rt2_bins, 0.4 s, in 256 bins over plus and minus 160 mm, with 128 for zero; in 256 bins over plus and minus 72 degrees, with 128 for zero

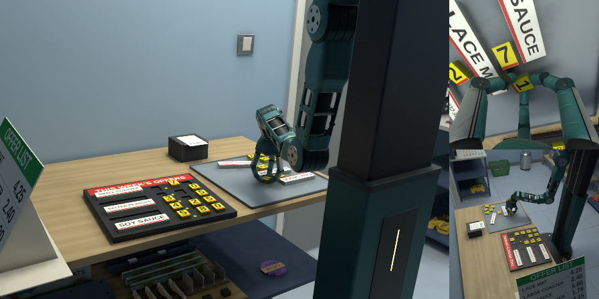R 426 -131 804, 0 0 -100, -64 77 0, 27, tips 0 -23 151, 17 10 150, -20 11 151. Base. Camera -674 781 1377, 79 -52 -32, -54 -84 5

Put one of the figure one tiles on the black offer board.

0 128 129 141 128 128 128 234 128 128 128 130 129 129 128 127 128 128 128 128
